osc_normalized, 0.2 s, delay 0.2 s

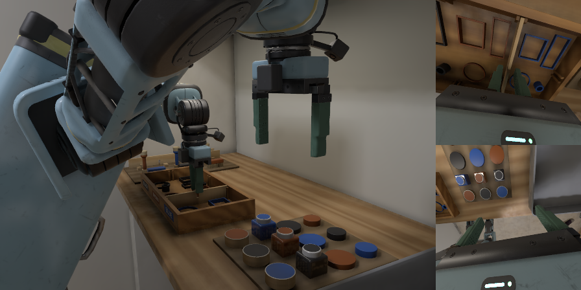R 313 -389 261, 0 0 -100, 0 -100 0, 110. L 378 41 63, 0 0 -100, -12 -99 0, 24. Base. Camera -34 -759 358, 51 84 -19, 85 -52 -4

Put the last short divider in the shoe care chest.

[0.000, 0.000, 0.000, 0.000, 0.000, 0.000, -1.00, 0.092, 0.178, 0.117, 0.000, 0.000, 0.000, 0.56, 0.000, 0.000, 0.000]
